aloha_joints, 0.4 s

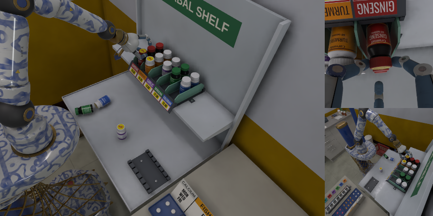R joints -39 24 -27 110 -12 1 -26, 651 133 1068, 74 5 -67, 36 82 45, 48, tips 0 -25 147, 29 16 147, -32 19 146. Torso joints 568. Base. Camera 142 -658 1728, 42 50 -76, 81 -59 5
[-0.677, 0.418, -0.471, 1.927, -0.205, 0.021, -0.458, 0.34, 0.000, -0.025, 0.147, 0.029, 0.016, 0.147, -0.032, 0.019, 0.146, 0.568, 0.000, 0.000, 0.000]

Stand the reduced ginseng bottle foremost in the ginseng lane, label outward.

[-0.676, 0.418, -0.470, 1.926, -0.205, 0.022, -0.459, 0.37, 0.000, -0.028, 0.147, 0.031, 0.017, 0.148, -0.035, 0.020, 0.146, 0.568, 0.000, 0.000, 0.000]
